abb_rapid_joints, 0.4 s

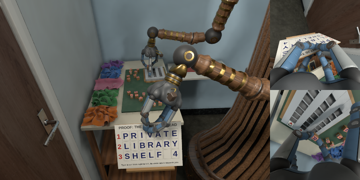R joints 86 16 -79 99 7 -92 -8, 585 -451 869, 14 -16 -98, 99 7 14, 19, tips 0 -19 179, 137 0 165, 0 19 179, -136 0 165. L joints -49 -11 49 125 -19 -88 -141, 588 402 1028, 48 43 -76, 58 49 65, 4, tips 0 11 175, 11 0 175, -1 -12 176, -11 -1 175. Torso joints 556. Base. Camera 575 835 1484, 9 -83 -55, -100 -6 -8
T_ROB_R: MoveAbsJ [86.0,15.8,-79.4,98.5,7.3,-91.9,-8.3], vmax, fine, tool0;
T_ROB_R: g_MoveTo 19.0;
T_ROB_R: Set_thumb [0.0,-19.2,178.6];
T_ROB_R: Set_index [136.7,0.0,165.3];
T_ROB_R: Set_middle [0.2,19.4,179.3];
T_ROB_R: Set_ring [-136.1,0.0,164.9];
T_ROB_L: MoveAbsJ [-49.0,-11.0,49.0,125.2,-19.0,-87.7,-141.1], vmax, fine, tool0;
T_ROB_L: g_MoveTo 3.7;
T_ROB_L: Set_thumb [0.0,11.4,175.4];
T_ROB_L: Set_index [10.9,-0.2,175.4];
T_ROB_L: Set_middle [-0.6,-11.9,175.7];
T_ROB_L: Set_ring [-11.1,-1.0,175.4];
Set_torso [556.5];
Set_base [0.0,0.0,0.0];

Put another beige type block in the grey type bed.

T_ROB_R: MoveAbsJ [85.6,16.0,-79.0,96.3,8.4,-90.4,-9.4], vmax, fine, tool0;
T_ROB_R: g_MoveTo 3.8;
T_ROB_R: Set_thumb [0.0,-17.4,177.9];
T_ROB_R: Set_index [136.6,0.0,165.4];
T_ROB_R: Set_middle [0.2,15.5,177.3];
T_ROB_R: Set_ring [-136.2,0.0,164.9];
T_ROB_L: MoveAbsJ [-49.0,-11.0,49.0,125.2,-19.1,-87.8,-141.1], vmax, fine, tool0;
T_ROB_L: g_MoveTo 0.0;
T_ROB_L: Set_thumb [-5.0,-10.6,159.4];
T_ROB_L: Set_index [-22.1,-18.1,146.4];
T_ROB_L: Set_middle [13.3,25.1,142.7];
T_ROB_L: Set_ring [22.9,11.0,147.4];
Set_base [0.1,-0.2,0.0];
